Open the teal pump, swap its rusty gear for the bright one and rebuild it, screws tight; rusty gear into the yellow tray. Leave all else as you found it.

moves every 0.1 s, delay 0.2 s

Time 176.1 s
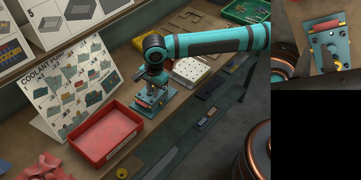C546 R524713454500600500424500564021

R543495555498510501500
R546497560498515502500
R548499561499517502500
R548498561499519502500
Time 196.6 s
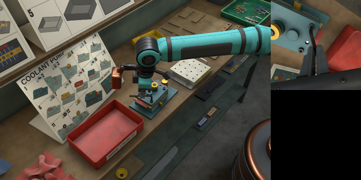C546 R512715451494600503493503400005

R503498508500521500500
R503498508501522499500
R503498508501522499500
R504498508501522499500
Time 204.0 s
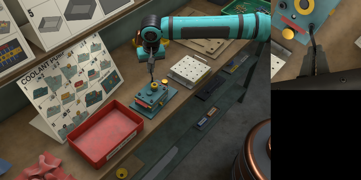C546 R522715488501600507401502487005

R509499501499522499500
R509499500499522499500
R509499499499522499500
R510499499500522499500
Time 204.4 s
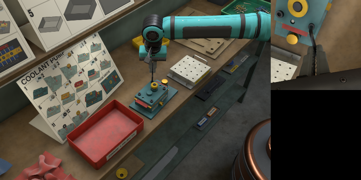C546 R524715488503600506401502512005

R510499498500523499500
R510499498499523499500
R509499498499522499500
R507499499499515499500
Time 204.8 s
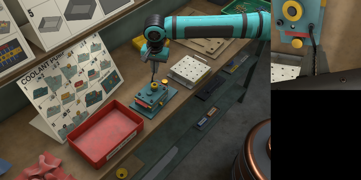C546 R527715487504600505407502538005

hold
R504499500
hold
hold
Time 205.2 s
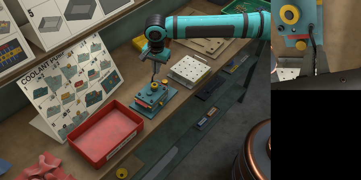C546 R528715487505600504412502548005

R502499501500498499500
R500499502500493499500
R499499502500489500500
R498499503500487500500
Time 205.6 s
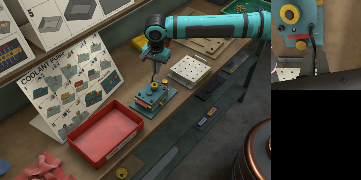C546 R528715487505600504411503546005

R499499502501490500500
hold
hold
hold
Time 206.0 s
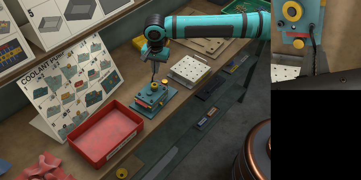C546 R527715487504600505406503535004

R502491501
R502483501
R502473500500497500500
R504470498500493500500
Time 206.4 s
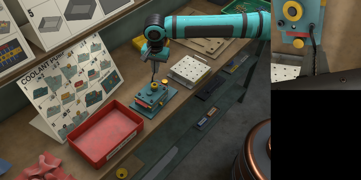C546 R527713488505600505406503535004

R510476492500489500500
R518484486500486500500
R525493480500483500500
R528498478500481500500
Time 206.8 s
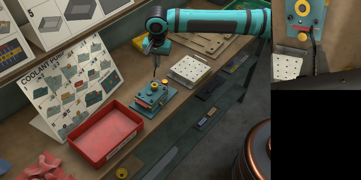C546 R530705485504600506403503524004

R524506480500484500500
R517513486499487500500
R509519493499493500500
R504521497499496500500
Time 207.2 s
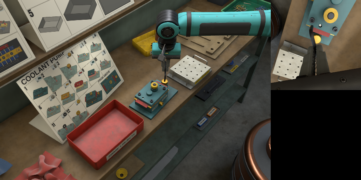C546 R538706478503600506400503503004

R502514499
R502506500
hold
hold
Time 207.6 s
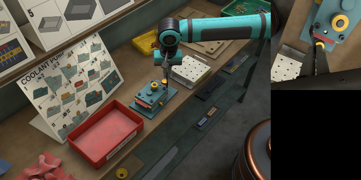C546 R539712477503600506400503500004

hold
R498498502
R496498502501500500500
R494499503
R494499503501499500500
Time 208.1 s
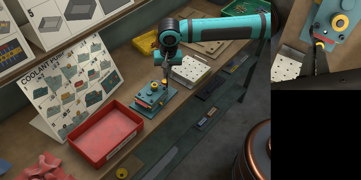C546 R538712478503600506400503500004

R496501502
R498501501
R501501501
hold
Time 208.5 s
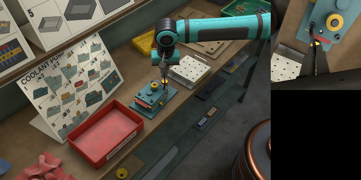C546 R536713478503600507400503499004

hold
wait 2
R501499500
R501500500499501500500
R500501500499500500500
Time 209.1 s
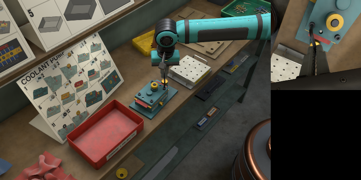C546 R536713478503600507400503499004

R500501500499498500500
R501500500500498500500
R502500500500502500500
R503500500500504500500
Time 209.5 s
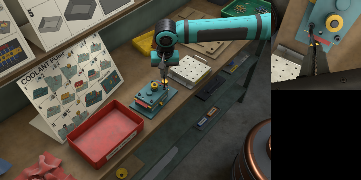C546 R536714478503600506400503498004

hold
R502501501500500500500
R500501501501496500500
hold
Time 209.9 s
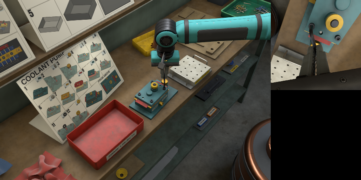C546 R536714478503600506400503501004

R500501500501499500500
R502500500500502501500
hold
R502500500
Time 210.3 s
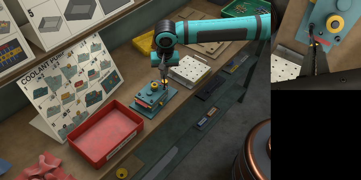C546 R536715478503600507400504499005

hold
R501500501
hold
R501500501
hold
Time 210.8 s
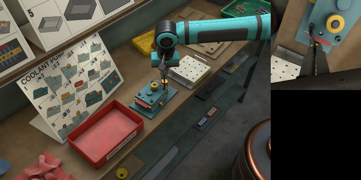C546 R536715478503600506400503500004

hold
R504499500500508500500
R506498499500516500500
R508498499500522500500
R508498498500523500500
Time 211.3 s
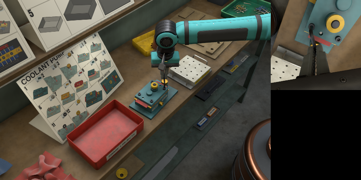C546 R536715478503600506400503504005

R509498498500523500500
R509498497499523500500
R508498497499524500500
R508498496499524500500
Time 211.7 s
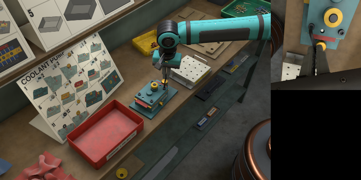C546 R539715478504600506405502531005

R508498496499524500500
R508498495499524500500
R508498495499524500500
R507498494499523500500
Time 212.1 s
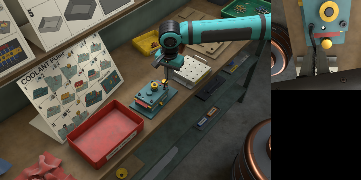C546 R541715476505600504417502556005

R505498496499517500500
hold
R502498498
hold
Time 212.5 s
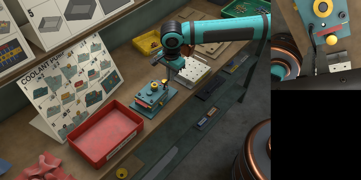C546 R543715475506600503432502574005

hold
R501498500499497500500
R499498501499492500500
R498498502499488500500
R497498503500487500500
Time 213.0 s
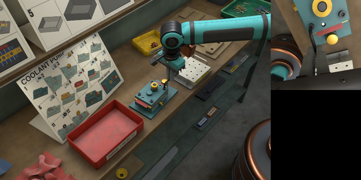C546 R543715475506600502431503572005

R498498502500490501500
hold
hold
hold
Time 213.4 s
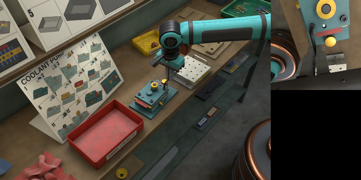C546 R542715476507600503422503563004

R501491500
R500482500499498500500
R496473502499490500500
R490470503500480500500
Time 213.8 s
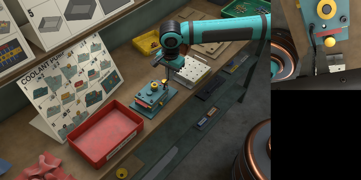C546 R542714476506600503422503562004

R476475502500467500500
R463484498500457501500
R451493494500448500500
R446497491500442501500
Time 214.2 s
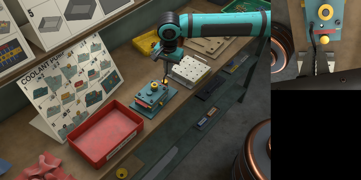C546 R536704476505600504408503538004

R444499486500440501500
R445500484500441501500
R455506484500450501500
R466513487500461501500
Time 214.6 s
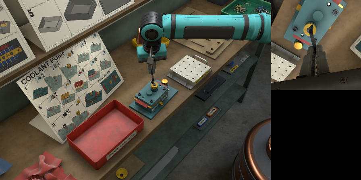C546 R517704473502600507405504469004

R482519492499476501500
R493520497499488501500
R500514499
hold
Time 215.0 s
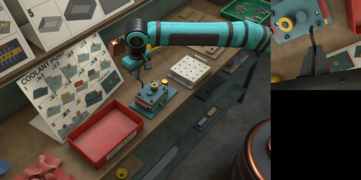C546 R505709468498600507428504430004

R501501500
hold
hold
hold
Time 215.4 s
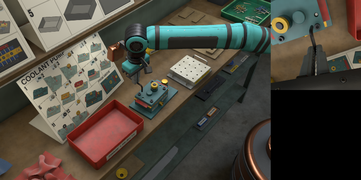C546 R505712468498600506430503429004

R499498500500501501500
R497498500501503501500
R495499499501504501500
R495500499
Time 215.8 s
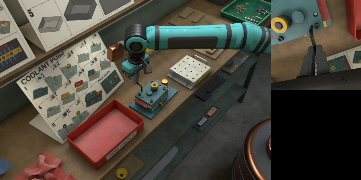C546 R504712468497600507429503430004

R497501499500502501500
R499502500
hold
hold
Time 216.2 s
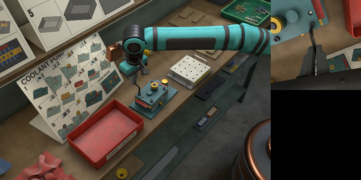C546 R503713468497600507426502432004

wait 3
R502500501
R501501500499499499500
R501501499499497499500
R501500499500498500500
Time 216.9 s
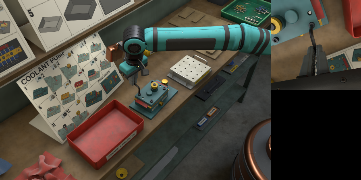C546 R503713468497600507426502432004

R502499501500502500500
R503499502500505501500
hold
R501499501500500500500
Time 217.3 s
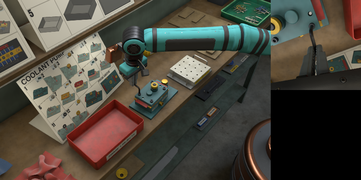C546 R503714467497600507427502432004

R500499500500496500500
R499499500500495500500
R500499500500499500500
R501499501
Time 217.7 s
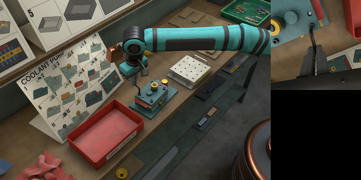C546 R503714467497600506427502432004

R502500501
R502500501500501501500
R501500501
hold
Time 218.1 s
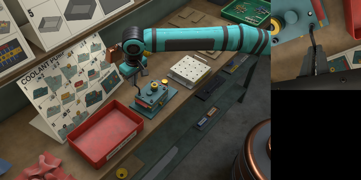C546 R503715467498600506427502432004

R501500501
hold
hold
R504499502501508500500
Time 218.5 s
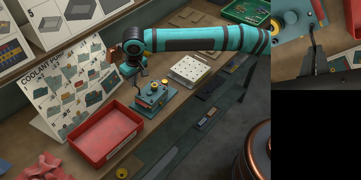C546 R503715467498600506426502432004

R506498504501516500500
R508498505501522500500
R508498505501523500500
R509498504501523500500
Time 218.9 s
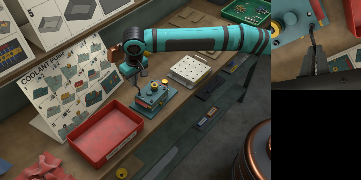C546 R504715468498600507419502441005

R509498504500523500500
R509498504500523500500
R510498503500524500500
R510498503500524499500
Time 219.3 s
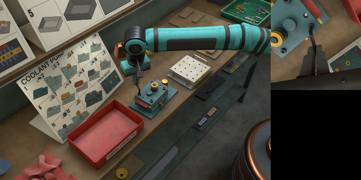C546 R506715469499600507406502466005

R510498502500524499500
R511498501500524499500
R511498501500524499500
R509498501500517499500
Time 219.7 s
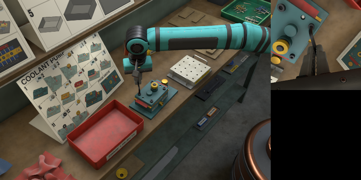C546 R508715470501600507400502492005

R506498501500509499500
hold
hold
R502498501500497499500
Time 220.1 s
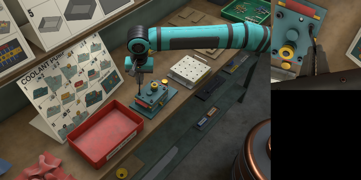C546 R510715470502600507400502509005

R500498501500492499500
R499498501500488500500
R497498501500487500500
R498498501500490500500
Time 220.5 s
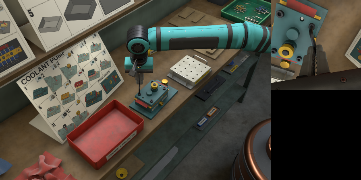C546 R509715470503600507400503501005

hold
hold
hold
R502490500
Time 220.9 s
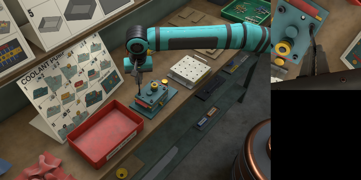C546 R509715470502600506400503493004

R502481501
R504473504
R508472509
R518478519500504500500
R528485530500510500500
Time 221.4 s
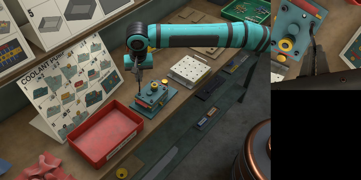C546 R509709471502600507400503493004

R538493543501519500500
R545497551501526500500
R549500555501532500500
R550501557501536500500
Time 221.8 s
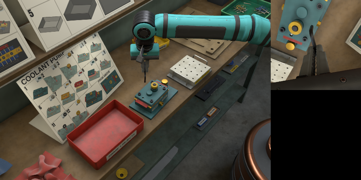C546 R519704482503600507400502508004

R550501557501540500500
R550501557501542500500
R550501556501544499500
R551501557501545499500
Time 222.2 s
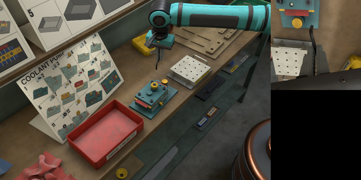C546 R536705502505600505414502551004

R550501557501546499500
R550502557502546499500
R550501556502546499500
R550502556501545499500
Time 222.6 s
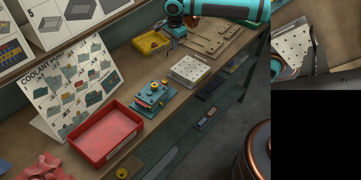C546 R554706522508600502455502589004

R550501556501543499500
R550502556501541499500
R549502556501539499500
R549502556501536499500
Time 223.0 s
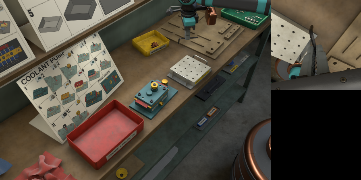C546 R572707542509600498508501600004

R548504556500531499500
R547508554500524499500
R540515547501515499500
R532522537
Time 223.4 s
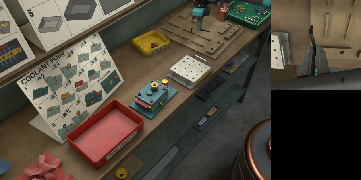C546 R589709562508600495549501587004

R521530523
R512535512
R505534504
R501527500
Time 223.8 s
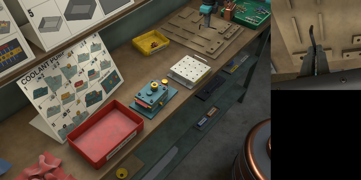C546 R600718575508600494557500582004

R500516499
hold
hold
hold
